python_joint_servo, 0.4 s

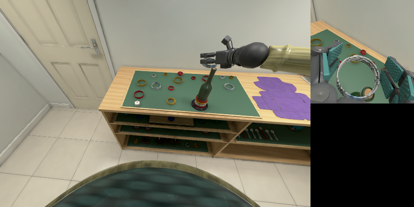R joints 137 63 48 126 49 36 69, 763 -236 376, 83 31 -46, 35 -94 0, 82. Torso joints 659. Base. Camera 128 5 686, 67 6 -74, 8 -100 0
arm.servo_j([2.386, 1.097, 0.831, 2.206, 0.851, 0.627, 1.205])
arm.gripper.move(0.082)
torso.move(0.659)
base.move(0.000, 0.000, 0.000)

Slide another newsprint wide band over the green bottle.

arm.servo_j([2.418, 1.157, 0.796, 2.212, 0.863, 0.649, 1.162])
